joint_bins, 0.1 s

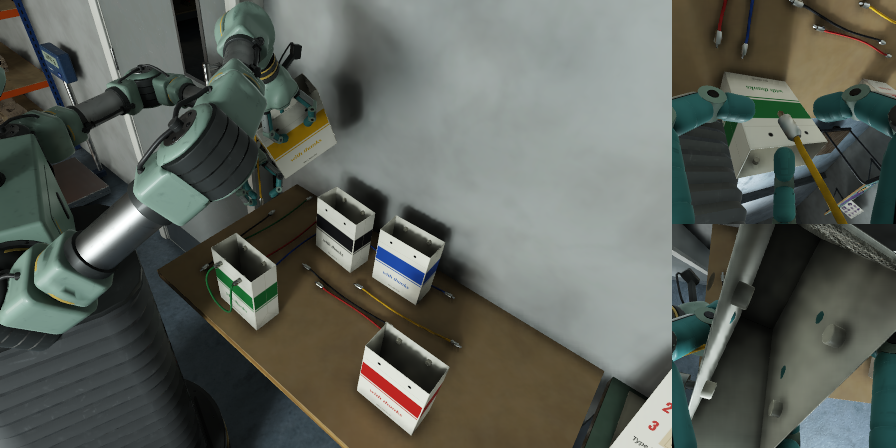R joints 130 15 -102 82 -95 88 -48, 563 3 1340, 42 20 -89, 2 -98 -22, 64, tips 0 -50 146, 31 18 145, -26 22 145. L joints 89 39 -84 105 -106 81 23, 512 77 1092, 9 -45 -89, 93 -27 23, 48, tips 0 32 133, 28 -16 133, -28 -16 133. Torso joints 453. Base. Camera 227 -730 1801, 40 62 -68, 87 -49 6

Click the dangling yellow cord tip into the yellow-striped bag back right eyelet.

128 128 128 128 128 128 128 88 128 128 128 128 128 128 128 128 128 128 131 130 130 129 127 127 86 128 128 128 128 128 128 128 128 128 128 128 128 128
